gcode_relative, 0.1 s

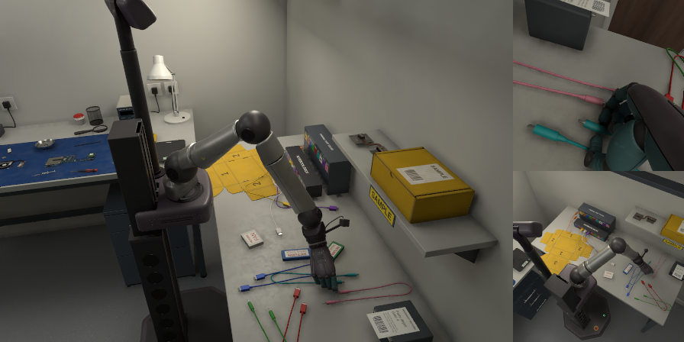R 514 -362 846, 32 -7 -95, -22 -98 0, 10, tips 17 29 106, 18 65 107, 6 43 74, -10 40 66, -21 39 59. Base. Camera 151 -1165 1819, 13 84 -53, 98 -17 -4

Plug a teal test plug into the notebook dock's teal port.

G91 G1 X0.0 Y0.0 Z0.0 A0.0 B0.0 C0.0 S8.5
M100 (thumb) 0.1 2.6 -0.2
M100 (index) 0.2 -2.5 -0.1
